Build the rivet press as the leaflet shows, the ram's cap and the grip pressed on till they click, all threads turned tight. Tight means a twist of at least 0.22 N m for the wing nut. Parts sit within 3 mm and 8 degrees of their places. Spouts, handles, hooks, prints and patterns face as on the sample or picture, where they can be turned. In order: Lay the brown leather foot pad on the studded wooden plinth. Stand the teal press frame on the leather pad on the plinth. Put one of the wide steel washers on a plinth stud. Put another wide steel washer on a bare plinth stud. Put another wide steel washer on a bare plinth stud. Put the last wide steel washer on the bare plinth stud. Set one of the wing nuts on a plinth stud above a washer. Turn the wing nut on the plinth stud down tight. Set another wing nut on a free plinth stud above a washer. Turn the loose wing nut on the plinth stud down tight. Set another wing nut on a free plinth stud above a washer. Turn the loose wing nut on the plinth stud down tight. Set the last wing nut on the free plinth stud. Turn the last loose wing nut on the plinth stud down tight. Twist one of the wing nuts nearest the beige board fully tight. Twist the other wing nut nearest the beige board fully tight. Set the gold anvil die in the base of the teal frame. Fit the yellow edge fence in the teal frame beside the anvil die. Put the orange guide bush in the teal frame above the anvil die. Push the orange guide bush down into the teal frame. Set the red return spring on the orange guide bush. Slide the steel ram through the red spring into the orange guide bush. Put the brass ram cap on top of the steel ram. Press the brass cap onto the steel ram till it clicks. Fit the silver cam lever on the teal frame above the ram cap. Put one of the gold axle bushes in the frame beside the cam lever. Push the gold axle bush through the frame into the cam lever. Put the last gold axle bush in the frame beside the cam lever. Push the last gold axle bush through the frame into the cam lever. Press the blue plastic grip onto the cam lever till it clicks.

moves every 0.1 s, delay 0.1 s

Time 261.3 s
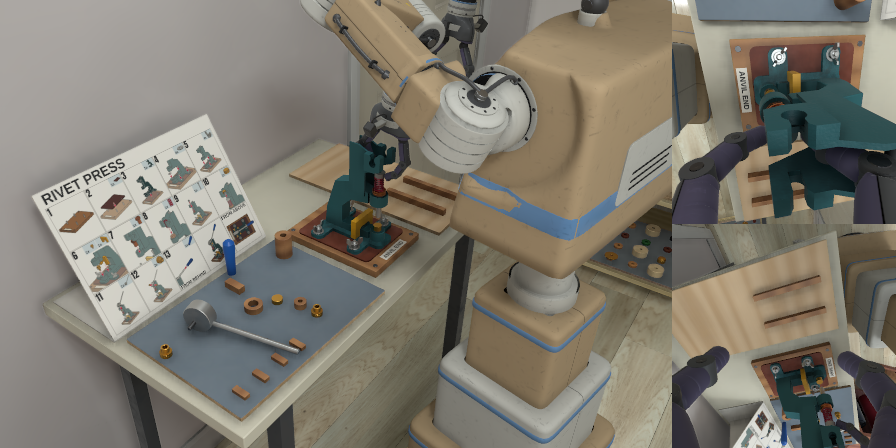C533 R560639603485598490556500417090t500447646i500553646e625561607 L523662543485598510421482559024t500522646i500481646e502565502

L506467494t500499500e505477489
L506470494i500498500
L505478495
L503488497t500499500
hold
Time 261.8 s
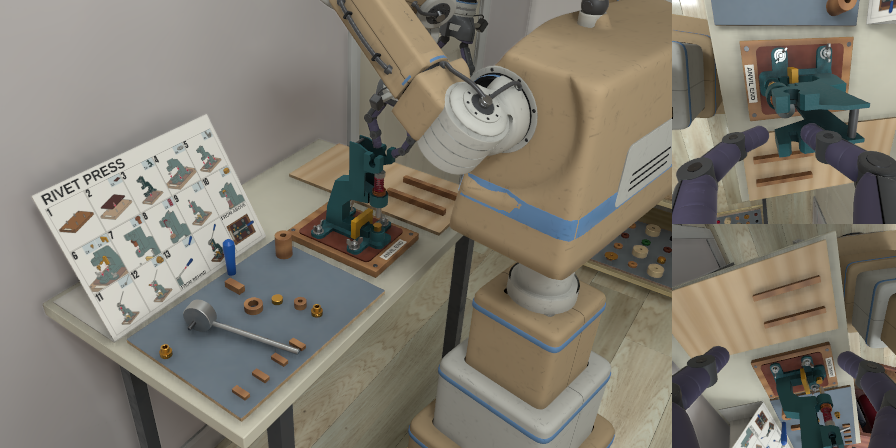C533 R561639603485598490556500417090t500447646i500553646e625561607 L525647541485598510421482559026t500522646i500480646e504555497

hold
L500499498
L499498496t500505500i500495501
L497493489502503500500
L493489479503507499500i500496500
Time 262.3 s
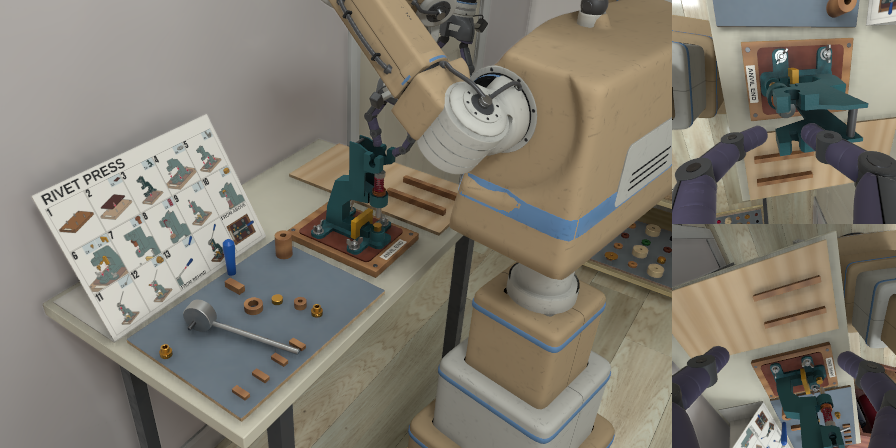C533 R561639603485598490556500417090t500447646i500553646e625561607 L525647541485598510421482559030t500524646i500477647e504554497

L485491469502512498500t500501500
L476497463501516498500
L469511465499520497500
L464524469497523496500
L462533473495523497500
